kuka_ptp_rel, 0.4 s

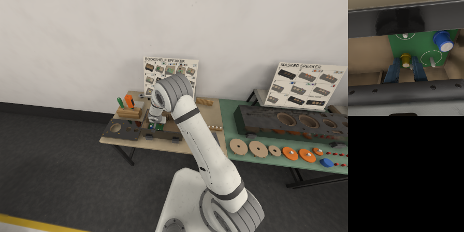R joints -55 51 101 -50 18 88, 449 462 55, 35 8 -93, -23 97 0, 24. Torso joints 541. Base. Head 21 51. Camera -6 177 806, 58 22 -78, 35 -94 0

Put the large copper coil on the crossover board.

PTP_REL {A1 0.02, A2 -1.33, A3 0.70, A4 1.34, A5 0.39, A6 -1.44}
GRIP(26.4)
